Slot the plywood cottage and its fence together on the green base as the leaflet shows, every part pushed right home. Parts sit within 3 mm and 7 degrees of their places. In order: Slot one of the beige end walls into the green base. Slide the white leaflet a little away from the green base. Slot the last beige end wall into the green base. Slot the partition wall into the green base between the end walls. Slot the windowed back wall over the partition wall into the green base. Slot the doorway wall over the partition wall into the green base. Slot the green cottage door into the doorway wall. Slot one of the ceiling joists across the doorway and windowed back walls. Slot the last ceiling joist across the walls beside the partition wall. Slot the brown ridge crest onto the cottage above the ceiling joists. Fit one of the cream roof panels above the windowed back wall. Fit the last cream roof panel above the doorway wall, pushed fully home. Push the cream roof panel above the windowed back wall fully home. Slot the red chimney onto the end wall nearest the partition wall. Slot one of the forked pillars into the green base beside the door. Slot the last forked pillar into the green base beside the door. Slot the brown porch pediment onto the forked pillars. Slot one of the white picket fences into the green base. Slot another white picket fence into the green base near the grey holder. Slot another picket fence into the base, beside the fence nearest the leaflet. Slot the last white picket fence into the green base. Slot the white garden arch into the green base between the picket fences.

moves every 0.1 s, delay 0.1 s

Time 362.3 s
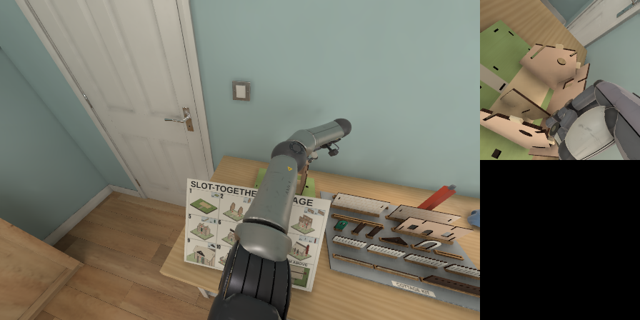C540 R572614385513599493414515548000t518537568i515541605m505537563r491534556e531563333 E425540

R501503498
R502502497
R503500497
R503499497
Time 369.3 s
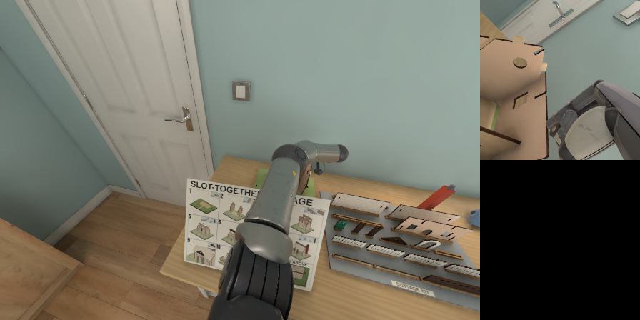C540 R563621398480592533430463561000t518537568i515539604m505537563r491534556e532566334 E425540

R497507500i499500500
R497507500i500501500
R497507499
R497508499
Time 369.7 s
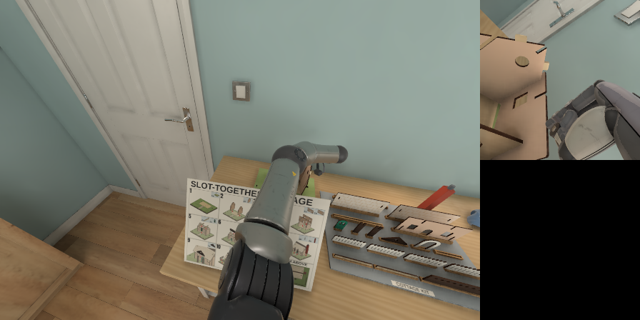C540 R564622398480592533430463561000t518537568i515539604m505537563r491534556e532567334 E425540

R497509499
R497510499i499502501
R499499500500500500500
R498498500i499502501
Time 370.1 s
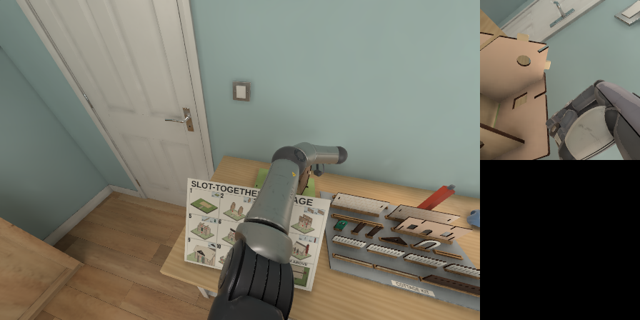C540 R564622398479592533430462561000t518537568i515540604m505537563r491534556e532568334 E425540

Ri500501500
hold
Ri500499500
hold
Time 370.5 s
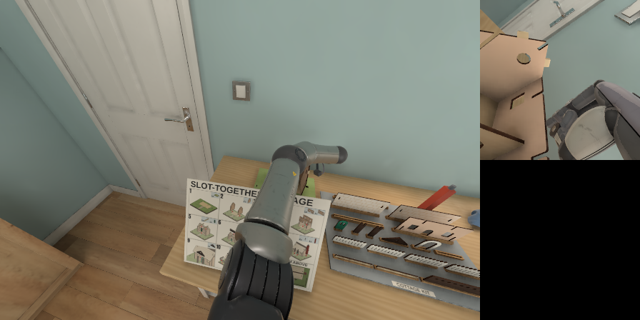C540 R563622398479592533430462561000t518537568i514541605m505537563r491534556e532567333 E425540

R498498499499500500500i500498500
R497495499i500499500
R494492500
R487492502
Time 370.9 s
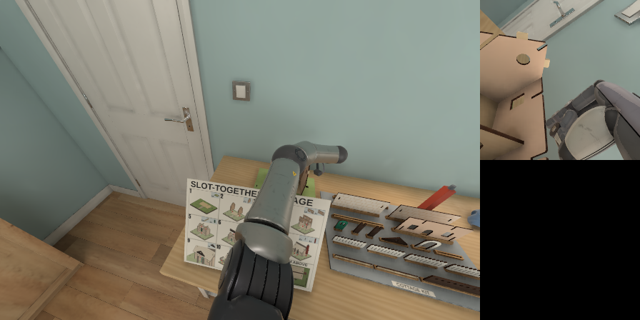C540 R563622398479592532430463561000t518537568i515539604m505537563r491534556e532566333 E425540

R479495504i500501500
R473498506500500499500
R471499506
R471499506i500499500
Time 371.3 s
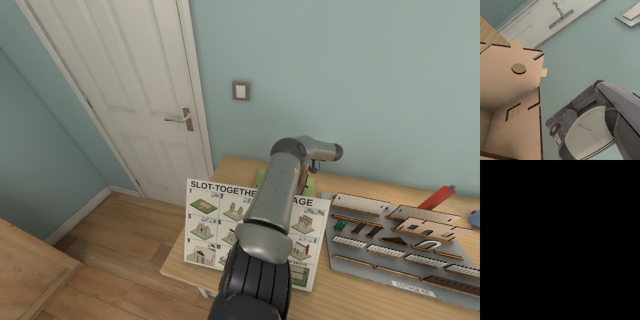C540 R558620399479592533431463562000t518537568i515540604m505537563r491534556e530560333 E425540

R473498506
R477498505i500499500
R482499504499500500500i500501500
R489499501i500501500
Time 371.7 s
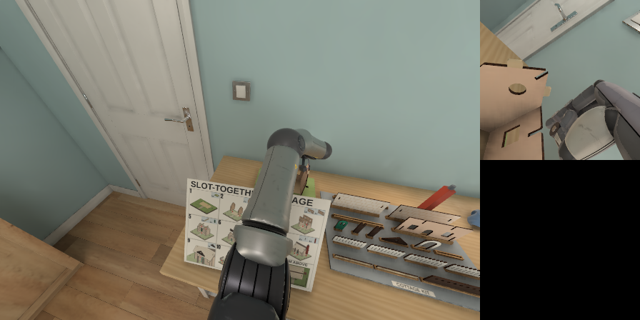C540 R549620402480592532430463562000t518537568i515539604m505537563r491534556e527553332 E425540

hold
R498499499
Ri500501500
hold
Ri500501500
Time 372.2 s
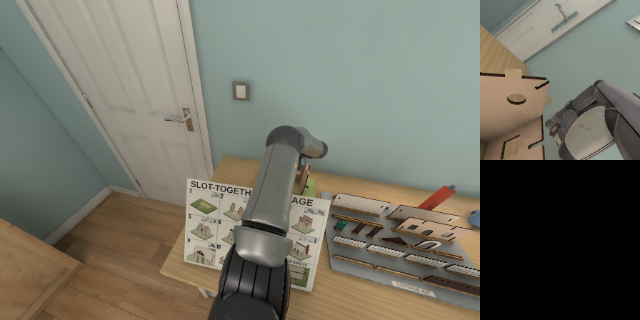C540 R547620402480593532430464562000t518536568i515537604m505537563r491534556e526551332 E425540

Ri499503501
hold
R499499500
Ri500501500
Ri500501500
hold
Ri500501501
Ri500501500
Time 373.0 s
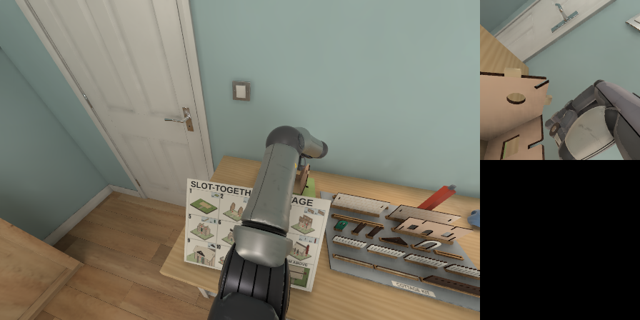C540 R547620402480593532430464562000t518537568i515538604m505537563r491534556e526552332 E425540

hold
R500500499i499502501e498504502
R500501498501499500500e498505502
R499502498
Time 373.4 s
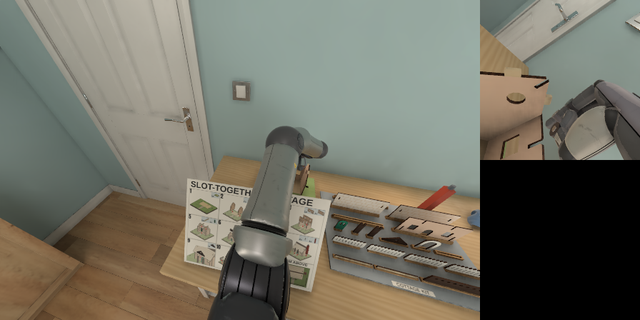C540 R547620402480593532430464562000t518537568i515540604m505537563r491534556e526552332 E425540

R499502499
R499503499
R499503499
R499503499
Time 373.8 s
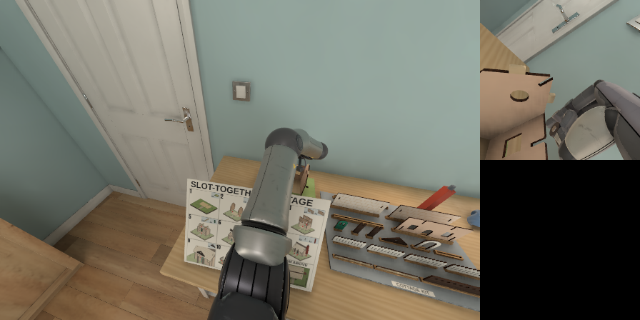C540 R547621402480592532430463561000t518537568i514541605m505537563r491534556e526553333 E425540

R499502499
R499502499
R499503499
R499504500i500499500
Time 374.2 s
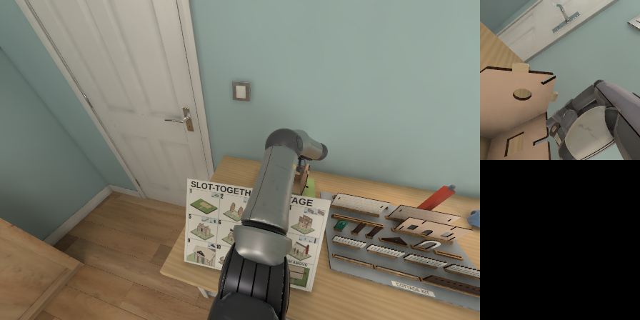C540 R547622402480592532430463561000t518537568i514541605m505537563r491534556e526554333 E425540

R499505500
R499506500
R499507500
R499508500
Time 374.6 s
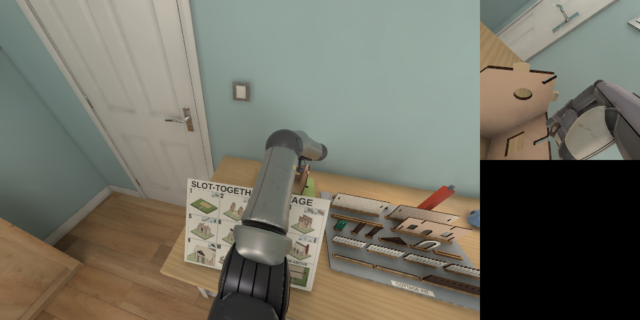C540 R547622403479592533430463561000t518537568i514541605m505537563r491534556e527555334 E425540

R499509500
R499509500
hold
R499500500500500500500
hold
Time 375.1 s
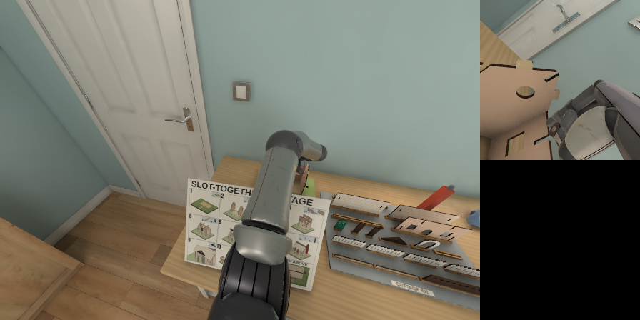C540 R547623403479592533430462561000t518537568i514542605m505537563r491534556e527555334 E425540

Ri500498499
Ri500498499
hold
hold
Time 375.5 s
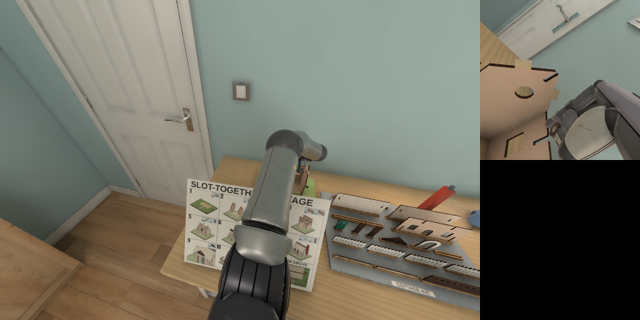C540 R547623403479592533430462561000t518537568i515539604m505537563r491534556e527555333 E425540

R500494499
R500487499
R499478499500500499500
R499471498
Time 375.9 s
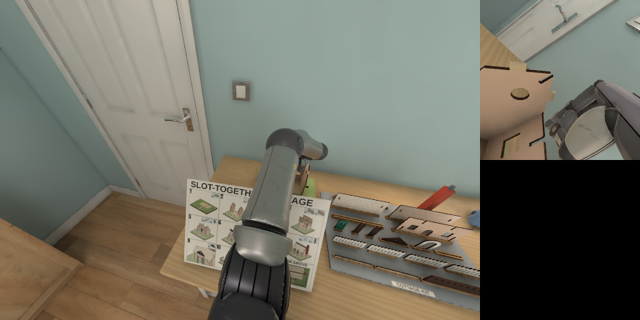C540 R547621402479592533430463561000t518536568i515538604m505537563r491534556e527554332 E425540

R501465496
R505461494e495482494
R512458489e497483493
R519456483500501500500e499483492
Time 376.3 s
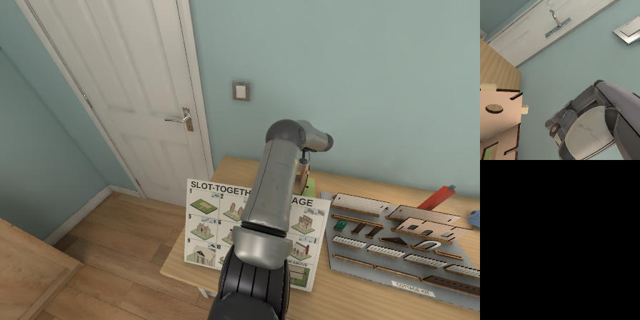C540 R548609401480592533430463561000t518536568i515537604m505537563r491534556e526547330 E425540

R528458475499505498500e500480490
R536463469498510497500e499478488
R541470464497515495500e497478488
R544476461497519494500e497480489
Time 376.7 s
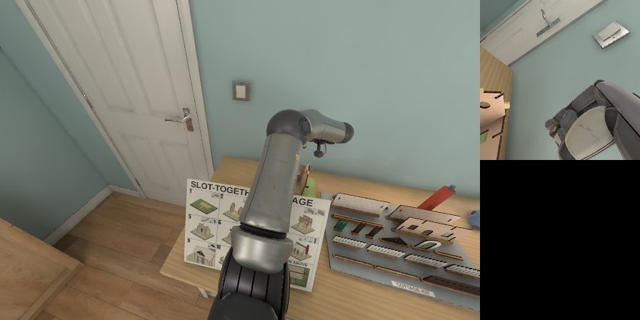C540 R559595393484593533434465566000t518536568i515537604m505537563r491534556e525540327 E425540

R545482460496520493500e496484491
R545487461496521494500e498488492
R544491462496521494500e500493495
R544494462495521494500
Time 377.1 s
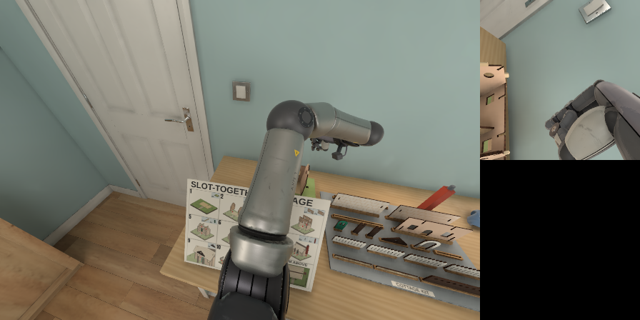C540 R575590380499595531449473582000t518536568i515537604m505537563r491534556e524534324 E425540

R543497462494521494500
R542499462494521495500
R540501464494520495500
R537502468495518496500e508506501
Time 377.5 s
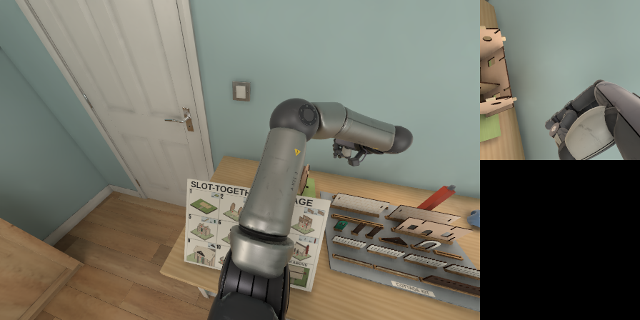C540 R591589367511597524470481593000t518536568i515537604m505537563r491534556e525532322 E425540

R533504472495516496500
R528505475496514497500
R523505479496512497500
R519504483497510498500
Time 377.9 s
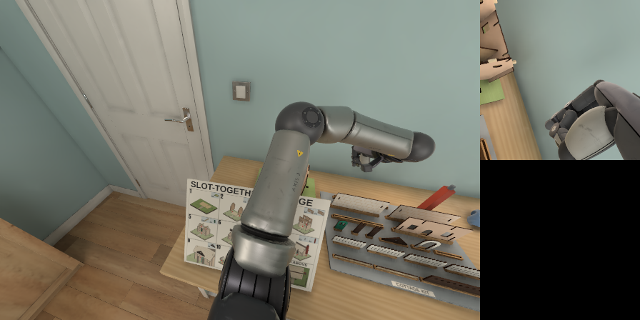C540 R603591357519597515487487598000t518536568i515537604m505537563r491534556e528534322 E425540

R511502489
R505500494
hold
hold
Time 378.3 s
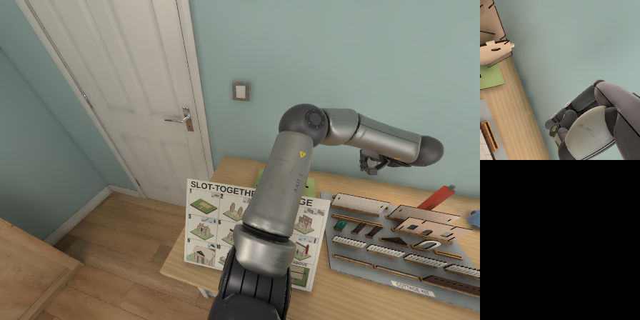C540 R607592354521597512494489599000t518536568i515537604m505537563r491534556e530535322 E425540

hold
Rt500501501i499504501
Rt499499513i498516504m500501509
Rt497485531i500533504m499510527
Rt495462535i502541502m499533540
Rt496457524i503537498m500550533
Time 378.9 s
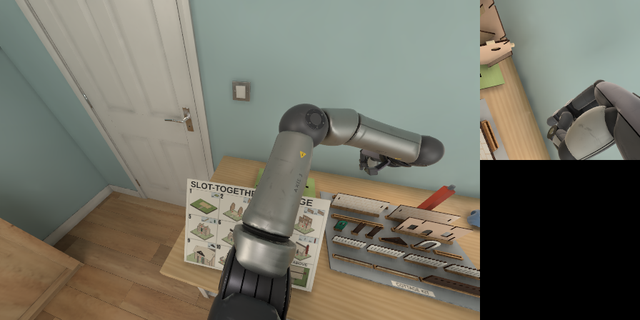C540 R607592353521597512494489599000t517536580i514549607m505537572r491534556e530535322 E425540

Ri504522497m501545517
Rt499482499i504512497m502522503
Ri504508497m501510499
Rt500496499
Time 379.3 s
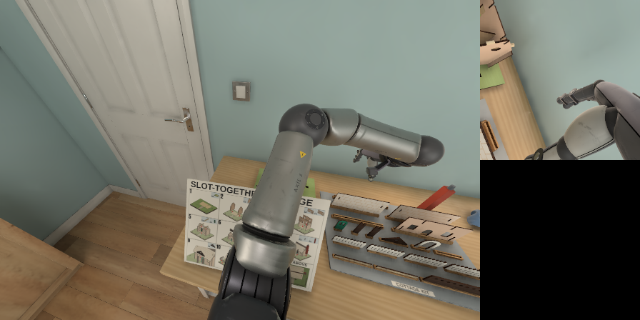C540 R607592353521597512494489599078t513494604i518582606m505586606r491534556e530535322 E425540

Ri501506498
hold
hold
B496500500
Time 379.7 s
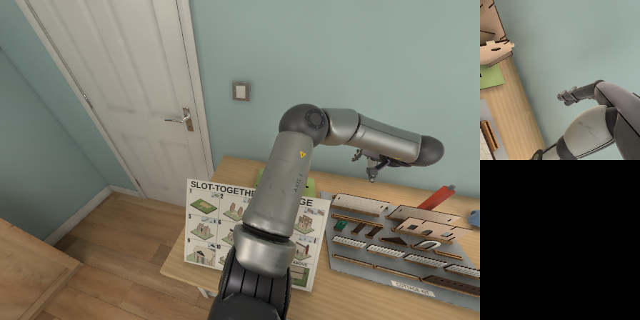C540 R607592353521597512494489599081t513490603i520586605m505589605r491534556e530535322 E425540

B485500500
B470500500
B456500500
B447500500
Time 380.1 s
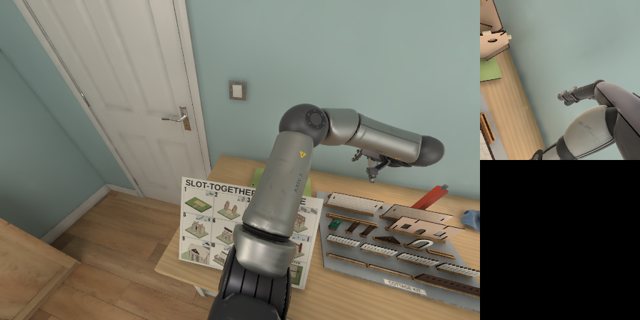C540 R607591353522597512494489599081t513490603i520586605m505590605r491534556e530535322 E426540

B443500500
B445500500
B453500500
B465500500
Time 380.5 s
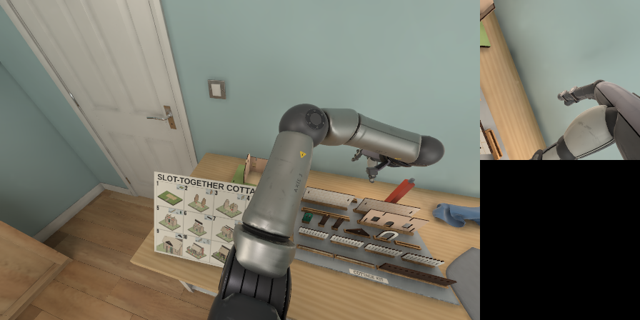C540 R607592354521597512494489599081t513490603i520586605m505590605r491534556e527535323 E425540

B480500500
hold
hold
hold
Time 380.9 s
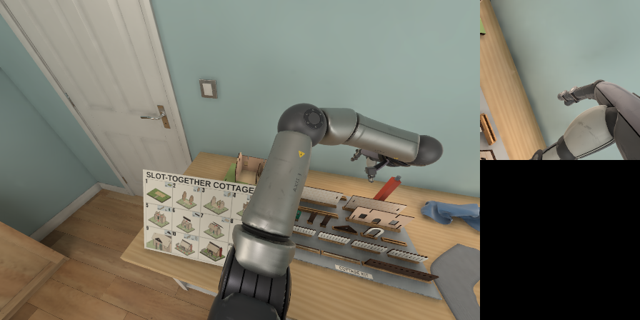C540 R606592354521597512494489599081t513490603i520586605m505590605r491534556e529535322 E425540

hold
hold
hold
hold
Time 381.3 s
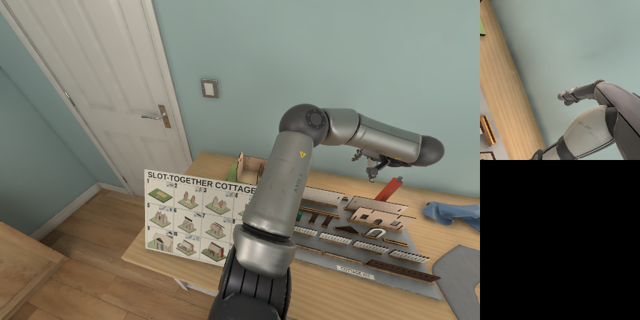C540 R607592354521597512494489599081t513490603i520586605m505590605r491534556e530535322 E425540

hold
R503500496499502500500t500507501i500494500m500492500
R509502492499504499500t500511501i500489500m500487500
R515505487498507499500t500514501m500487500
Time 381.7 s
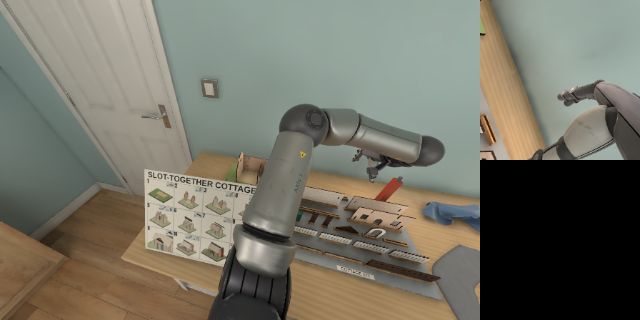C540 R608592353521597511495490599079t513493604i520583606m505586605r491534556e530535322 E425540

R518507484497509499500t500512500i500490499m500488500
R522509481496511499500t500512500i500489500m500488500
R525511478496512499500t500513500i500488500m500488500
R529516476496513498500t500513500i500488500m500488500
